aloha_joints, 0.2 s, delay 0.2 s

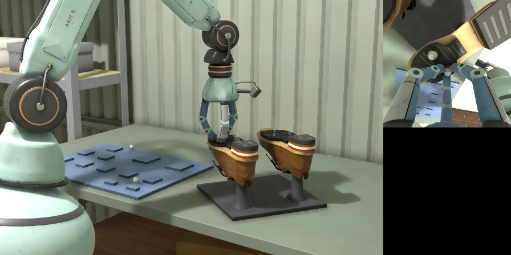R joints 29 13 111 6 48 160, 368 -206 952, 0 0 -100, -98 21 0, 16, tips 0 -15 146, 15 8 147, -15 8 147. Torso joints 232. Base. Camera -780 -982 1295, 78 59 -23, 60 -80 -1
[0.501, 0.226, 1.941, 0.108, 0.831, 2.784, 0.12, 0.000, -0.015, 0.146, 0.015, 0.008, 0.147, -0.015, 0.008, 0.147, 0.232, 0.000, 0.000, 0.000]

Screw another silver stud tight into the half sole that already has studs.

[0.501, 0.222, 1.939, 0.107, 0.835, 1.988, 0.15, 0.000, -0.019, 0.146, 0.016, 0.009, 0.146, -0.017, 0.010, 0.146, 0.232, 0.000, 0.000, 0.000]
